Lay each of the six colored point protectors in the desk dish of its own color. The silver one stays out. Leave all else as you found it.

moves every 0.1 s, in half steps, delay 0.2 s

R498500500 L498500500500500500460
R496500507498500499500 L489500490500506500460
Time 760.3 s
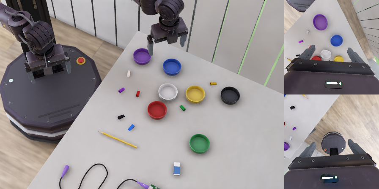C559 R433816454500600500406500466110e363778509 L530824489500600500594500535110e466779551

R491500515497500495500 L474502472500514500460
R489500521494500491500 L460504459500522500500
R490500525491500488500 L454506450500530500460
R489500528491500488500 L451510447500534500460
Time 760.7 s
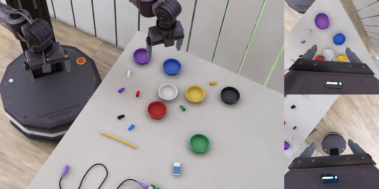C559 R432816456502600498406502466110e361779511 L527824485500600500596500528090e466779551

R489500528491500488500 L451510447498534499460
R488502526491500488500 L453510446498534499472
R488502526491500488500 L453510446500536500500
R490500525493500487500 L456508451500532500500
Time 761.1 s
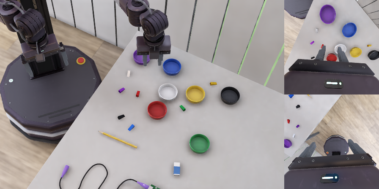C559 R430816461511599491407507465110e353780517 L516826473500600500600500503033e464779547

R490500523493500489500 L461506454498528500500
R490502519494500493500 L469504467498520500500
R494502516 L480502480500510500500
R497500511 L490500492500504500500
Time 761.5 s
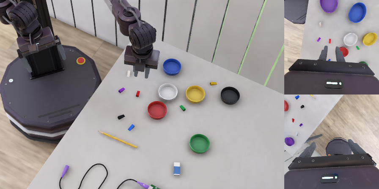C559 R428816466519597485407513465110e344781522 L507828463500600500598500480026e464778542

hold
L498500500
hold
hold
hold
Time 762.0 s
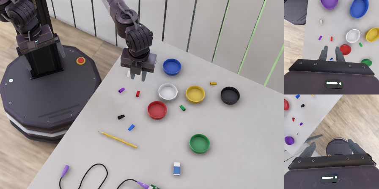C559 R427816468520597484407513465110e341781523 L505828461500600500597500477026e463777541

hold
R499500502 L499500504
hold
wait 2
R498506500 L498504500
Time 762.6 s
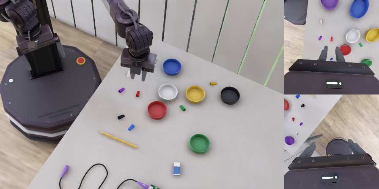C559 R427816468520597484407513465110e341781523 L505828461500600500597500477026e463777541

R498520500e499518502 L498518500e500518498
R497536503e499536502 L498534500e500536500
R499546502e499544502 L499546502e500544500
R500550500e498542500 L500550502e500542500
R498546500e498540500 L499548502e500540500
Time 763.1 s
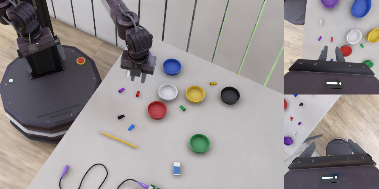C559 R427820468520597484407513464110e340784523 L505832461500600500597500477026e463781541

R499540502e498540500 L498540500e500540500
R499538502e500540500 L498538500e500540498
R500538500e500540500 L499536502e500540500
R500526500e502540500 L499526502e502540500
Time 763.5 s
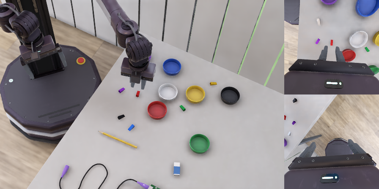C559 R427831468520597484407513465110e340793523 L505843461500600500597500477026e463790541

R499512502e502524500 Le502524500
R499502502
hold
hold
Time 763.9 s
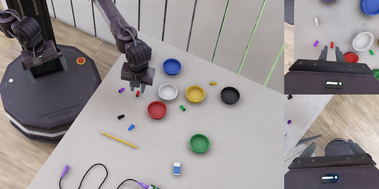C559 R427836468520597484407513465110e341801523 L505848461500600500597500477026e463798541

hold
L500522500
L500538500500498500500
L500536500
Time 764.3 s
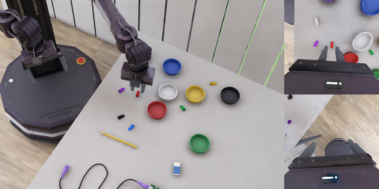C559 R427836468520597484407513464110e341801523 L505848461500600500597500477026e463798541

L500524500
L498512500
L498504500
hold
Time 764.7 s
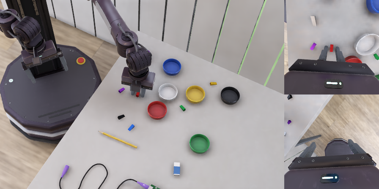C559 R427836468520597484407513464110e341801523 L505856461500600500597500478026e463798541

hold
L500500502500500500474
hold
hold
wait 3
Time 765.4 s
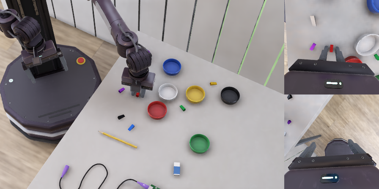C559 R427836468520597484407513464110e341801523 L506856461500600500597500478018e463798541

hold
hold
L498480500500504500500
L500458500500508500500
L512450489498510500500
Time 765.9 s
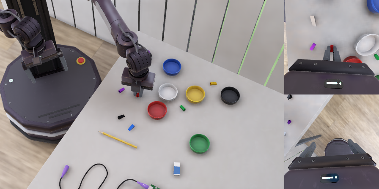C559 R427836468520597484407513464110e341801523 L505855461500600500597500477009e463798541

L525454475500514500500
L534466464500516500500
L543480458500516500500
L546490455500516500500
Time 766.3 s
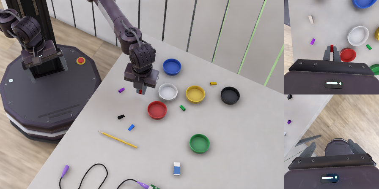C559 R427836468520597484407513464110e341801523 L509845457500600500595500468009e465796537

L546498453500516498500
L541510458498514499500
L533520467498512500500
L518520481498508500500
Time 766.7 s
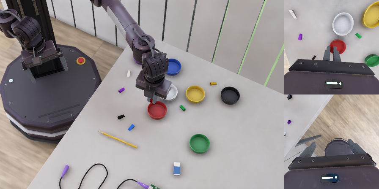C559 R427836468520597484407513464110e341801523 L519844446500600500590500457009e473789526

L507516494
hold
L499502502500500498500
hold
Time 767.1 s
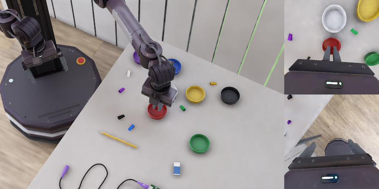C559 R427836468520597484407513465110e340801523 L523848442499600500588500453009e477784520

hold
L498516500
L496530501
L498530500
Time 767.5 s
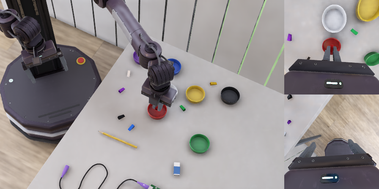C559 R427836468520597484407513464110e341801523 L523848442500600499588500453009e477785521

L498520500500500500500
L499510502
hold
hold
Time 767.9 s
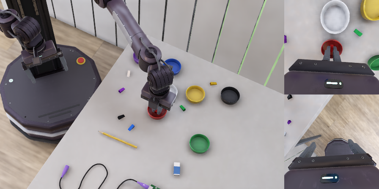C559 R427836468520597484407513464110e341801523 L522854442500600500588500453009e478784520

hold
L498500500500500500517
hold
hold
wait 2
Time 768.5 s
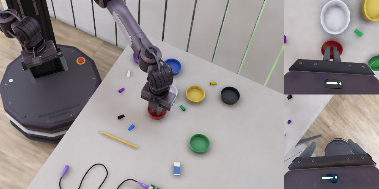C559 R427836468520597484407513464110e341801523 L522855442500600500588500453013e478784520

hold
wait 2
L500478502500504500500
L498458499500508500500
L481450490500510500500
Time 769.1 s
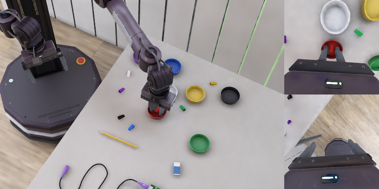C559 R427836468520597484407513464110e341801523 L522854442500600500588500452026e478784520

L463454478500514500500
L450466465500516500500
L441480457500516500500
L439496456502514500500
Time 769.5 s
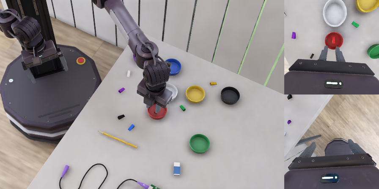C559 R427836468520597484407513464110e341801523 L517844439500600500583500445026e476784520

L440506458500514500500
L450518465500514500500
L460526473500512500500
L478522485
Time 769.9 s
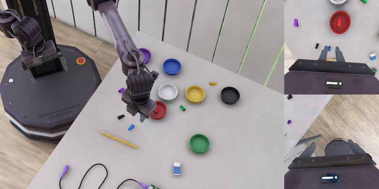C559 R427836468520597484407513465110e341801523 L504844429500600500577500436026e473782514

L491516496498502500500
L496508501
hold
hold
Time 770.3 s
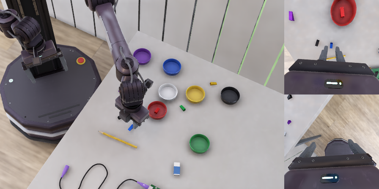C559 R427836468520597484407513464110e340801523 L500848426500600500574500432026e472779511

hold
L498518500
L499536502
L499534502
L499522502
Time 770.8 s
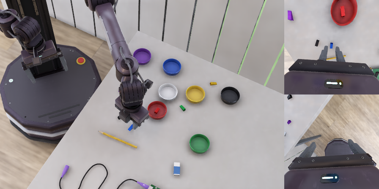C559 R427836468520597484407513464110e341801523 L500850426500600500574500432026e472779511

L499510502
hold
hold
L499500502500500500474
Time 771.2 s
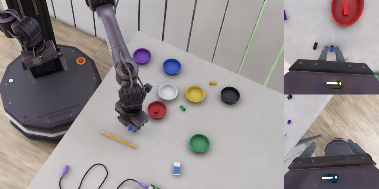C559 R427836468520597484407513465110e341801523 L500855427500600500574500432026e472778510

hold
hold
hold
hold
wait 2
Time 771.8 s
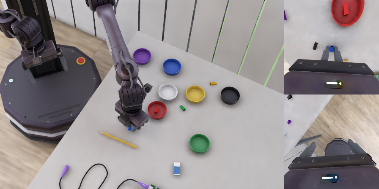C559 R427836468520597484407513464110e341801523 L500855427500600500574500432010e472778510

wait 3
L500480500500496500500
L501458504500492500500
L513450526500486500500
L526452553502482500500
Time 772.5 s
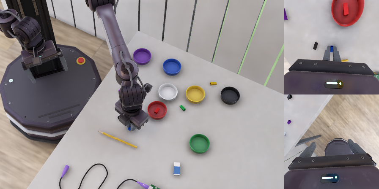C559 R427836468520597484407513464110e341801523 L500854427500600500574500433009e472778510

L542462576502480500500
L552474590500480500500
L554486598500480500500
L554492598502480500500
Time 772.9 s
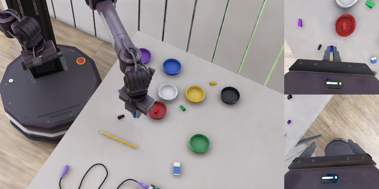C559 R427836468520597484407513464110e341801523 L506843436500600500582500443009e471786520

L554496598502480500500
L554498598500480500500
L554502598500480500500
L554506596502480500500
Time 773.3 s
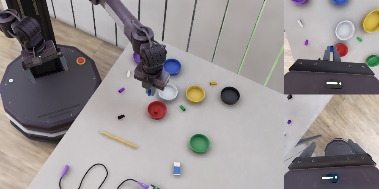C559 R427836468520597484407513464110e341801523 L518841457500600500590500456009e470794533

L553512592502480500500
L549516586500480500500
L539518571500482500500
L528520553502486500500
